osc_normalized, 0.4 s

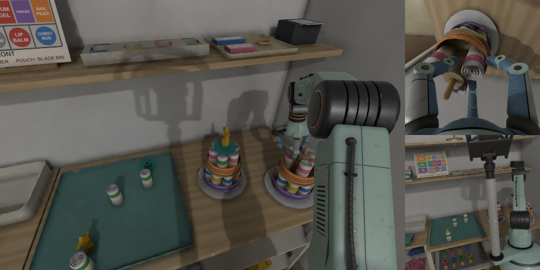R 438 -371 194, -16 -8 -98, 82 -57 -8, 57, tips 0 -36 146, 32 19 146, -32 18 146. Base. Camera 52 178 729, 72 -29 -63, -37 -93 0

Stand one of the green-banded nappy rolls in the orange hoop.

[-0.003, 0.028, 0.107, 0.000, 0.000, 0.000, 0.18, 0.000, -0.006, 0.006, -0.001, -0.007, 0.007, 0.000, 0.000, 0.000, 0.000, 0.000, 0.000]
